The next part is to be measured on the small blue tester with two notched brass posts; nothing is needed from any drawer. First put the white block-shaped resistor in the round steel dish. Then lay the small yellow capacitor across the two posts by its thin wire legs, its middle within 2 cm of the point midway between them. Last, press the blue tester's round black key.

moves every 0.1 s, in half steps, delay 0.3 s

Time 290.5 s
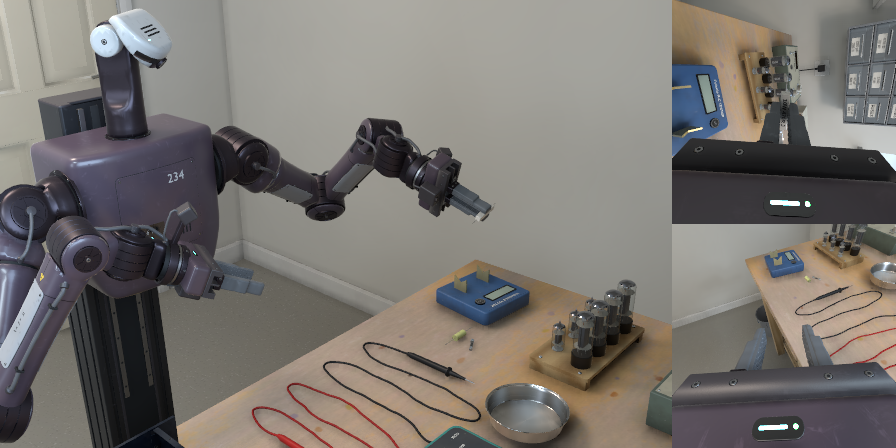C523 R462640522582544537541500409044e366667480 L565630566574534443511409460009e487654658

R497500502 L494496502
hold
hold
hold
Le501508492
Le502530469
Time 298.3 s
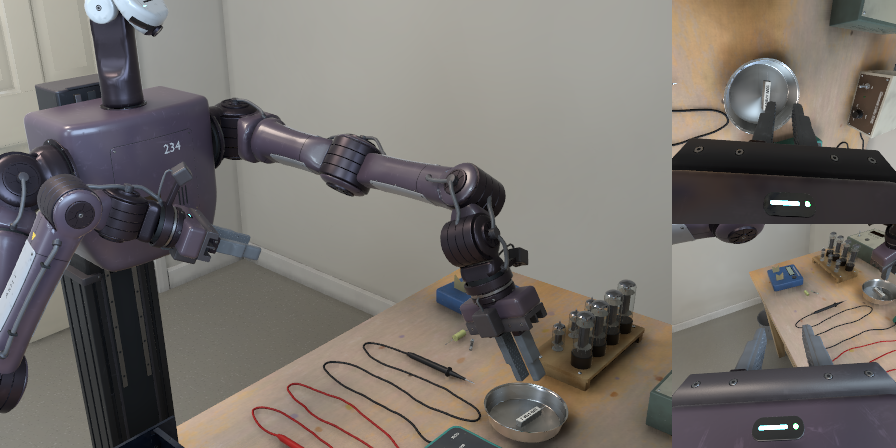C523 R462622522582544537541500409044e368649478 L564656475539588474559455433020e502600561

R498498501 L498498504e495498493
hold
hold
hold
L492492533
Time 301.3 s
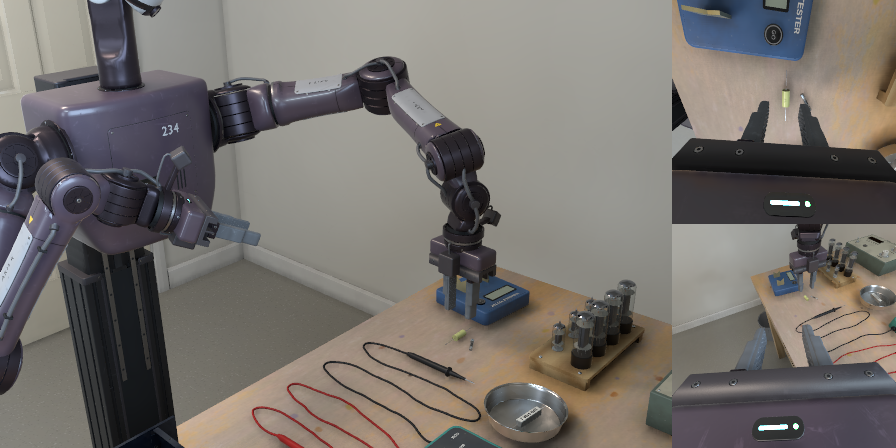C523 R463618522582544537541500409044e366646480 L549666539500600500565500424036e520578604

L498498501
L499498498
hold
L499498498
hold
hold
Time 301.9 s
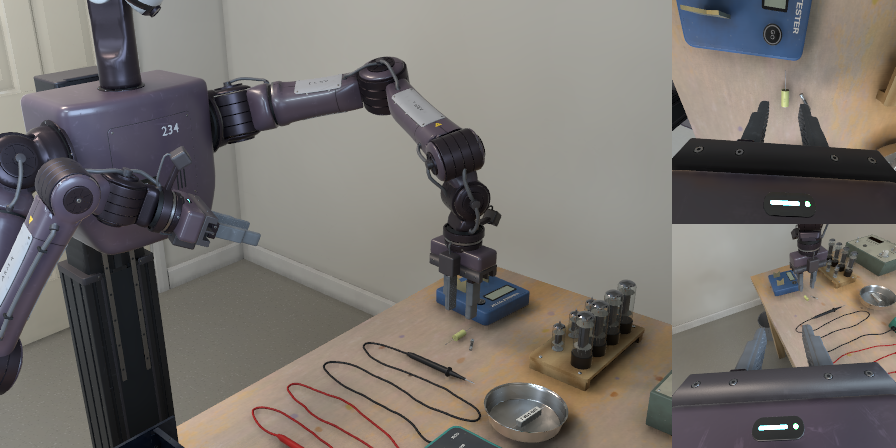C523 R463618522582544537541500409044e366646480 L549666538500600500565500424036e520578604

L496512501500494500483
L496528501500488500500
L497536500500490500500
L497534500500492500500
L497530500
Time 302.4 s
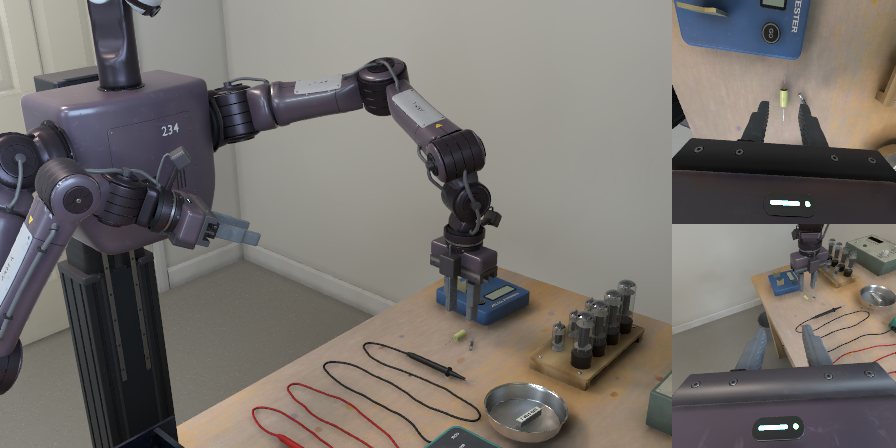C523 R462618522582544537541500409044e366646480 L549668538500600500567500426036e520580603

L497528500
L498518501
L497506502
hold
hold
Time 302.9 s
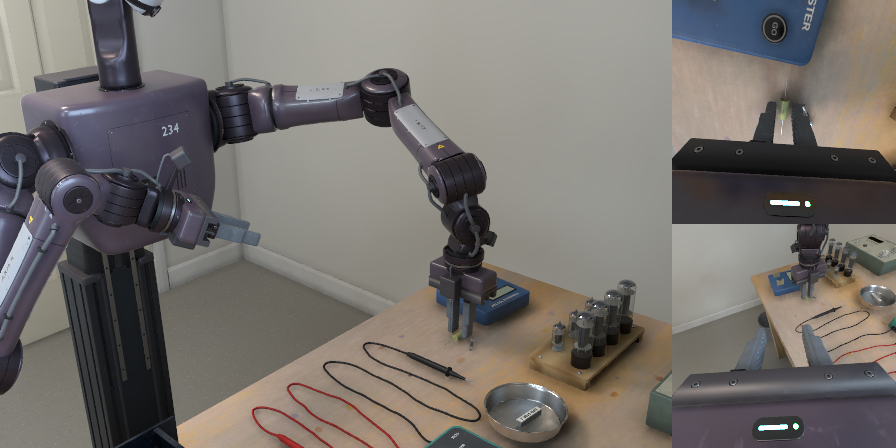C523 R463618522582544537541500409044e366645480 L549677538500600500571500429019e520584602

L498498501499500498481
hold
hold
hold
hold
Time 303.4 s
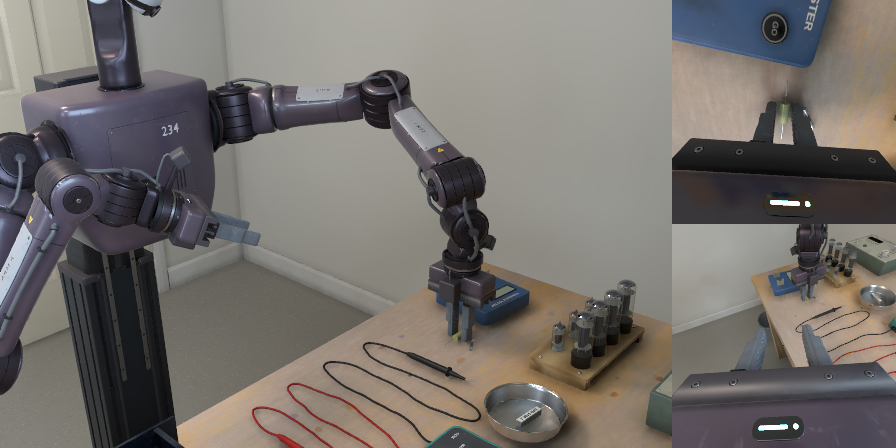C523 R463618522582544537541500409044e366646480 L549678538500600500571500429019e520584602

hold
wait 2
L497472500
L498444501
L500422510500502500500e493452505
L502418523501506502500e491444511
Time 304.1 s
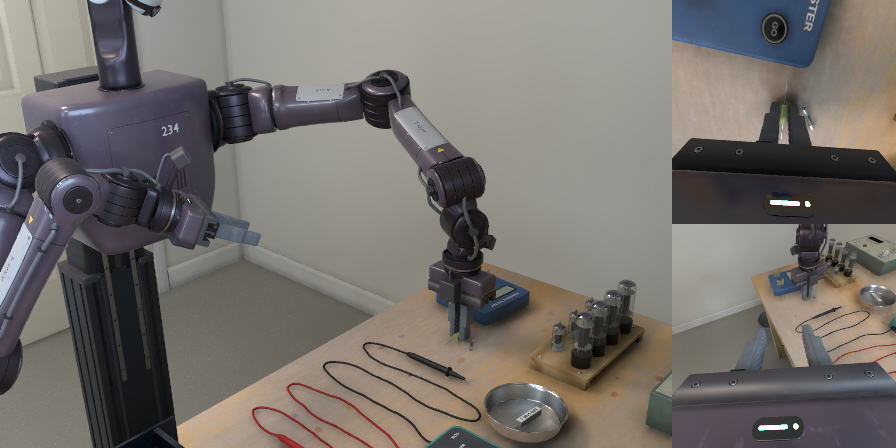C523 R463618522582544537541500409044e366646480 L549677538500600500571500429010e520583603

L510432549501508502500e494462533
L521458574500508500500e498484556
L526478587500508500500e498498563
L526490592500508500500e495502562
L524498586500506500500
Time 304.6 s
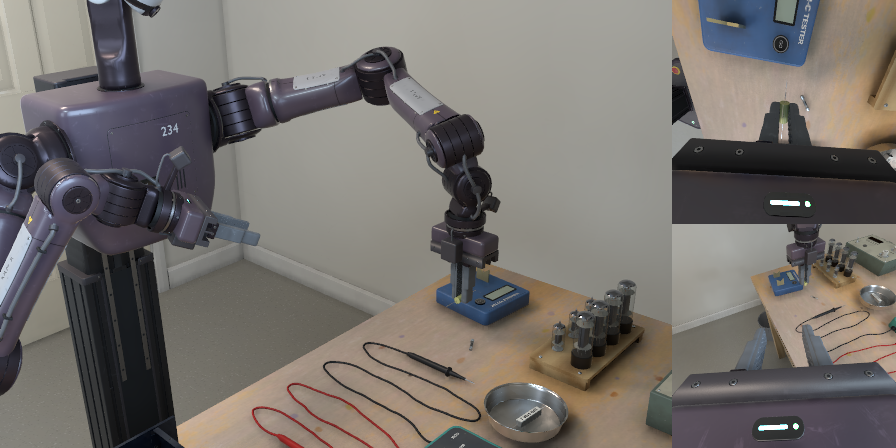C523 R462618522582544537541500409044e366645480 L551659545500600500567500426010e519573613

L520504577502506499500
L515508563
L511512546500502500500
L505508524
hold
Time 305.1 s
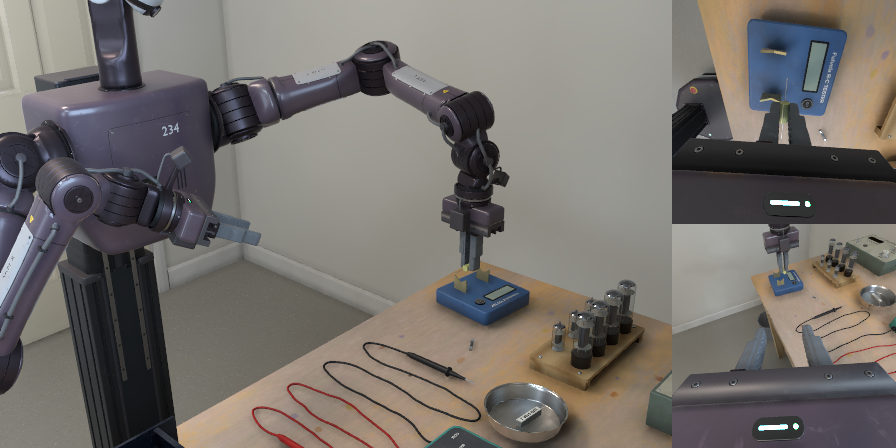C523 R463618522582544537541500409044e366646480 L559658568500600500562500422010e517575629

L497498500502500499500
hold
L496500501
L497512500
L499526498
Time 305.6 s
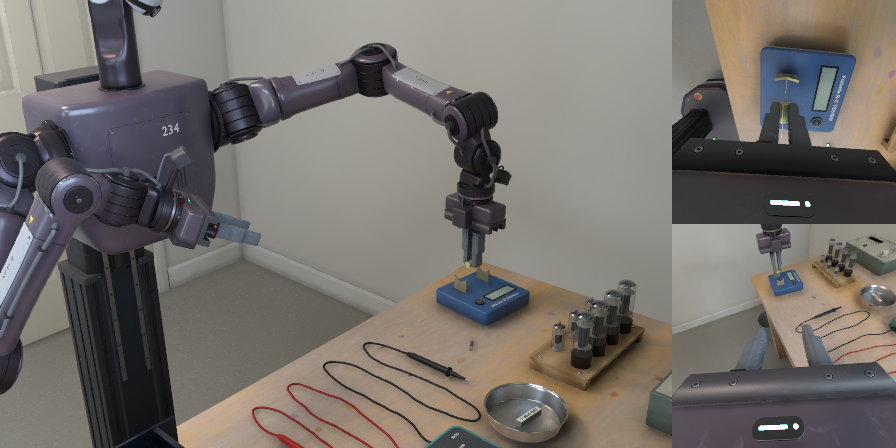C523 R463618522582544537541500409044e366646480 L560659573500600500562500421010e517575631

L499528498
L497524500
L498514501
L498506501500500500516
hold
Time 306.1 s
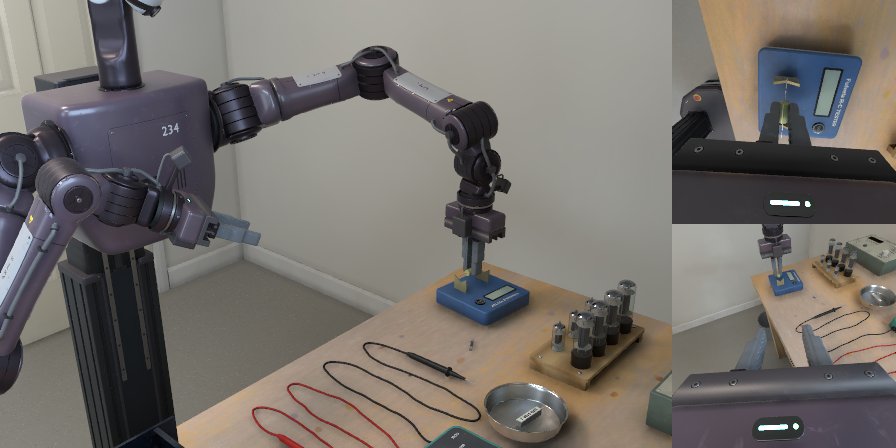C523 R463618522582544537541500409044e366646480 L560665573500600500562500421010e517578630

hold
hold
hold
hold
L496472501
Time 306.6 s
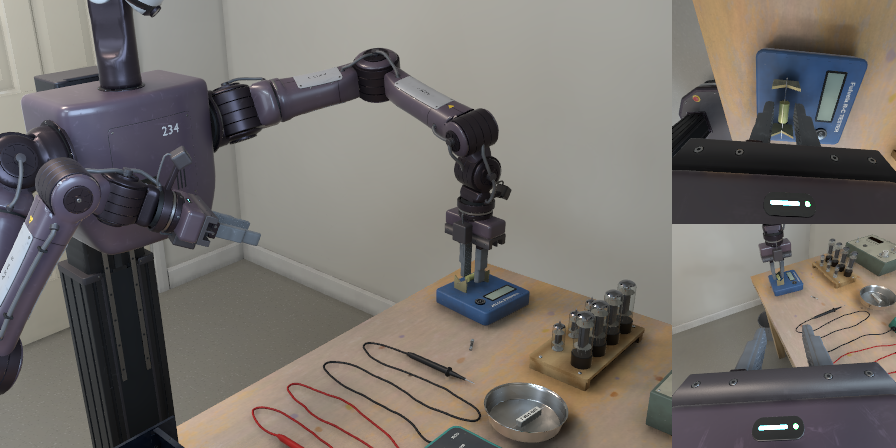C523 R463618522582544537541500409044e366646480 L560667573500600500562500421026e518578630

L497448495497500500493
L496450471493500500500e500478483
L498466445490500503474
L500482424483502504500
L499500420479502505500
L499522440479500505500
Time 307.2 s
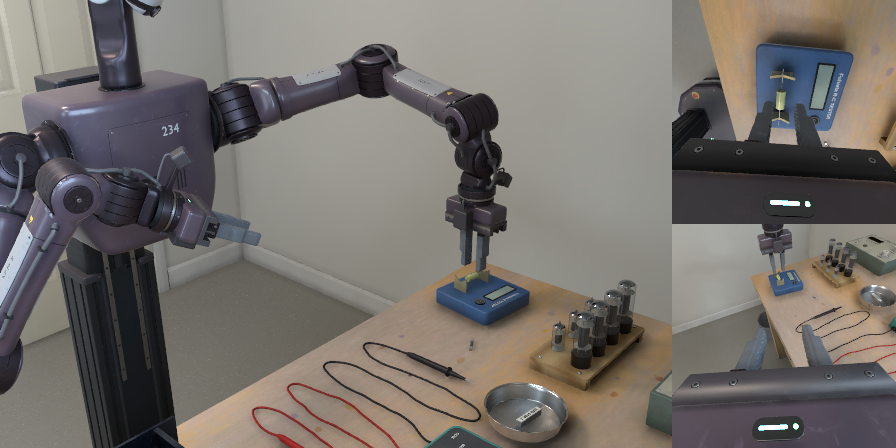C523 R463618522582544537541500409044e366646480 L560658569500600497562498422015e517574628

L498540467481500504500
L496544488488500501500
L496536498494500499500
L497524500
L497514500
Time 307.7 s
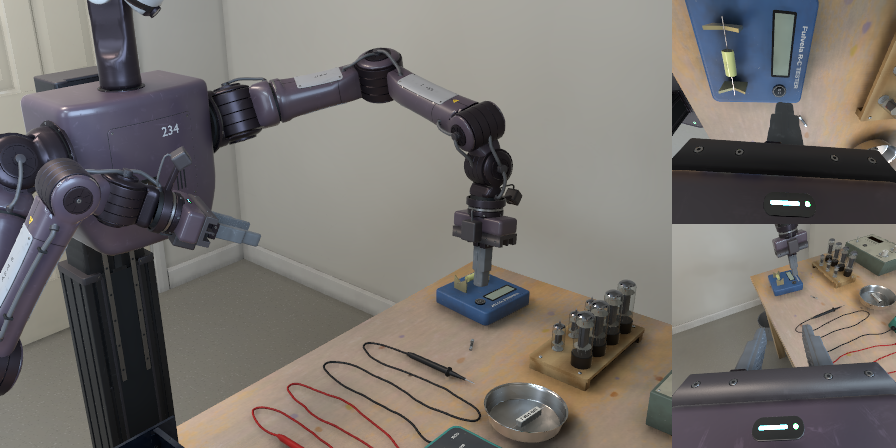C523 R463618522582544537541500409044e366646479 L561663553495598480562487422000e519579625

L497508500
L498504501
L497504502
hold
L496502501
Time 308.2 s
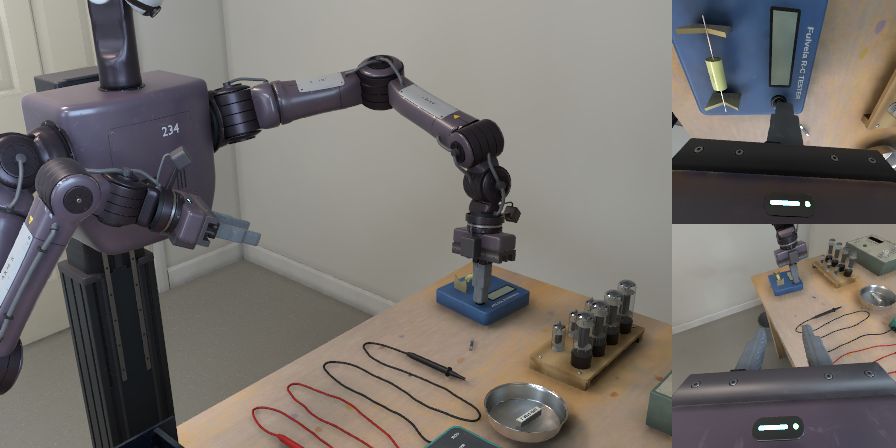C523 R463618522582544537541500409044e366646479 L561669552495597478562486422000e519581625

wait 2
L496498501
L496496501
L496492501
L496486501
L497466500
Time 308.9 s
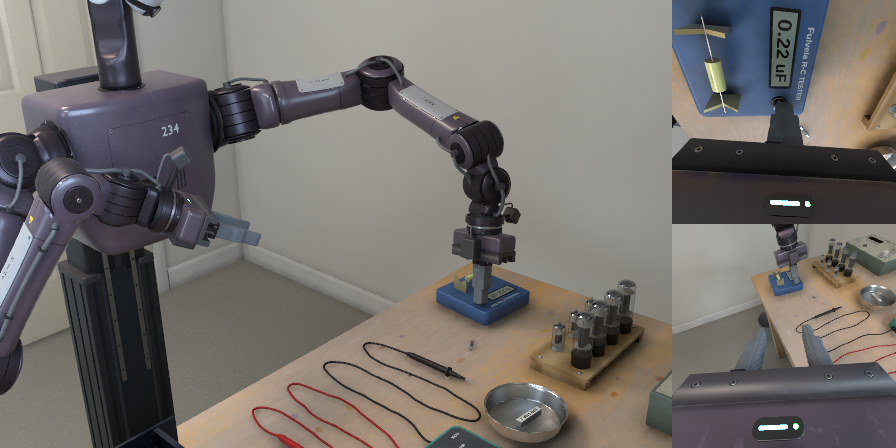C523 R463618522582544537541500409044e366646479 L561669552495598478562486422000e519581625

L496444501500500500510
L481430508500500500509
L466424517500500500527e488472528
L447432526
L432444532500500500540
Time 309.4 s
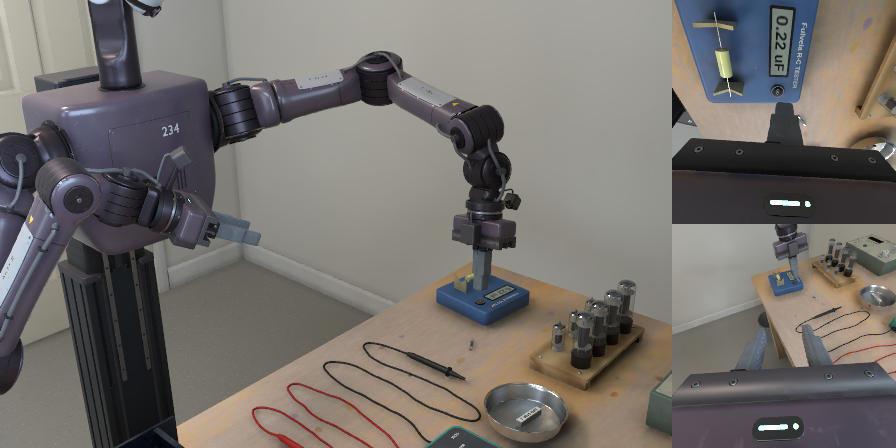C523 R463618522582544537541500409044e366646479 L559658553495597478562486422000e518578627

L428452534501500502539
L430454533501500502530
L438460527e482498537
L449468522e484488526
L469482512e490488514
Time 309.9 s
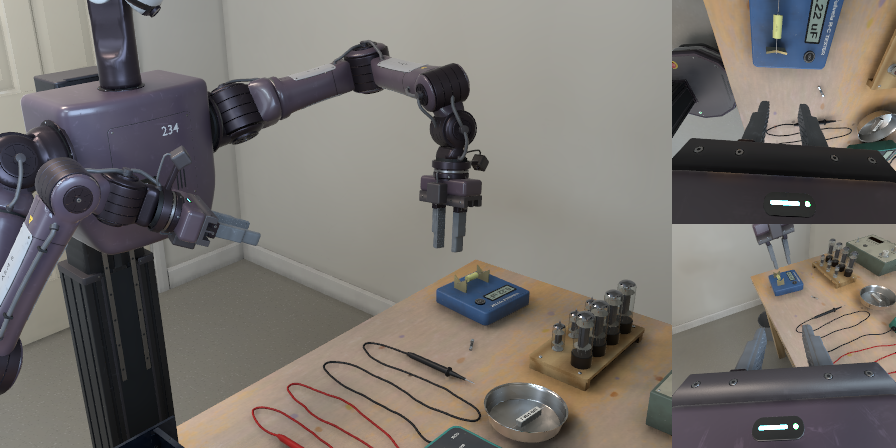C523 R463618522582544537541500409044e366646480 L542643562495597478562486423049e513577642

L489494505
hold
hold
hold
hold
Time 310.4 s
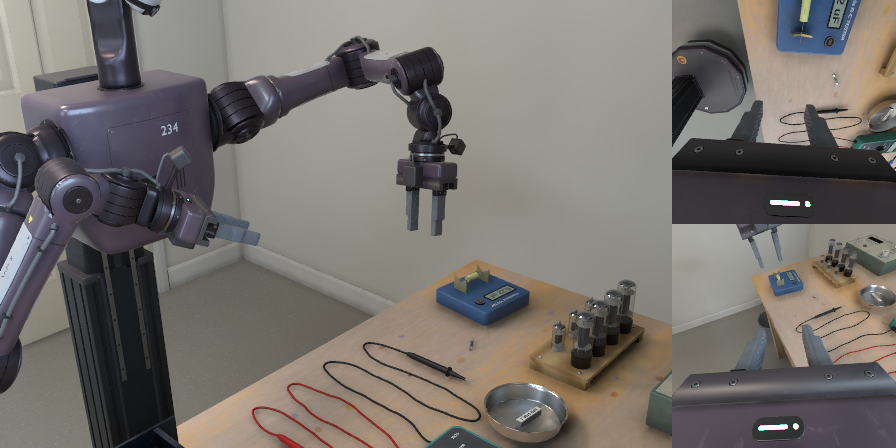C523 R463618522582544537541500409044e366645480 L536639565495598478562486423051e510575647

hold
hold
hold
hold
hold
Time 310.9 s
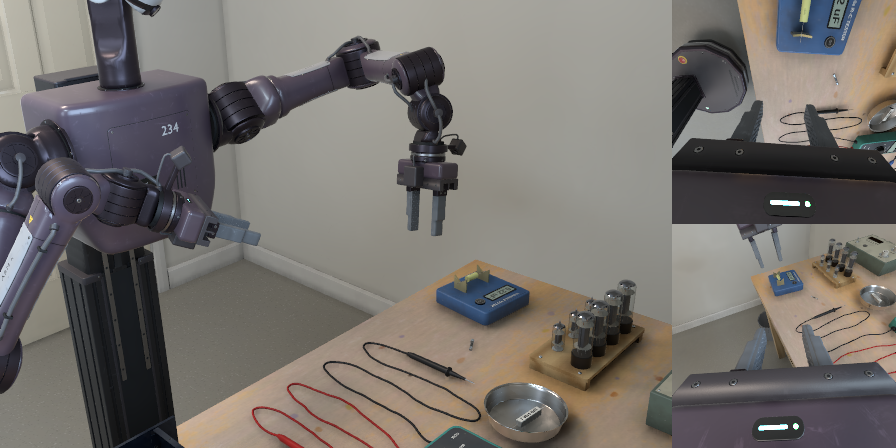C523 R463618522582544537541500409044e366645480 L536639565495598478562486422051e510575647

hold
hold
hold
hold
hold
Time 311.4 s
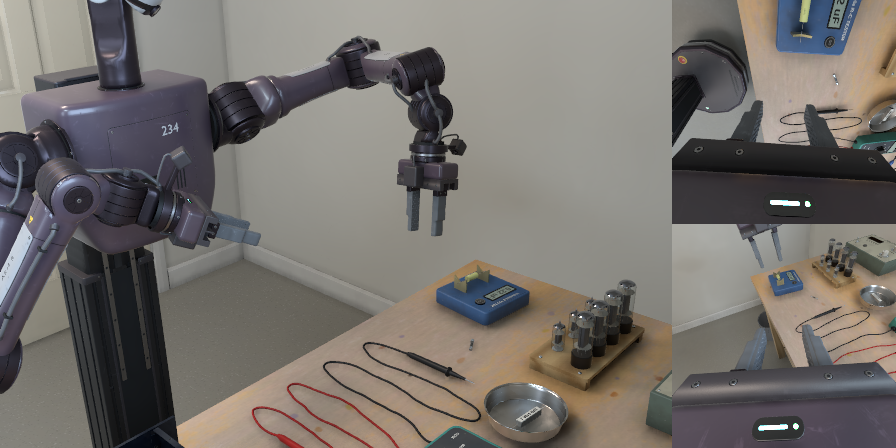C523 R463618522582544537541500409044e366645480 L536639565495598478562486422051e510575647

done
